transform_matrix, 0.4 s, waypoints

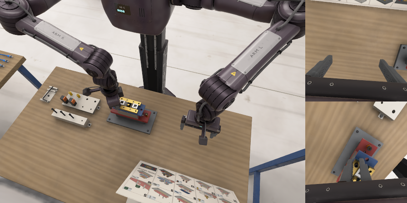R 402 -8 150, 0 0 -100, -81 -59 0, 15. L 423 362 172, 0 0 -100, 1 -100 0, 110. Base. Camera 709 287 857, -46 -18 -87, -31 95 -3
right matrix: 0.586 -0.811 0.001 0.402 -0.810 -0.586 -0.005 -0.008 0.004 0.002 -1.000 0.150; gripper: 0.015
left matrix: 1.000 0.006 -0.001 0.423 0.006 -1.000 -0.001 0.362 -0.001 0.001 -1.000 0.172; gripper: 0.110
base: 0.000 0.000 0.000

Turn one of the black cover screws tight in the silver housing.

right matrix: 0.904 -0.427 0.002 0.404 -0.427 -0.904 -0.006 -0.006 0.004 0.005 -1.000 0.149
left matrix: 1.000 0.006 -0.001 0.423 0.006 -1.000 -0.001 0.361 -0.001 0.001 -1.000 0.172
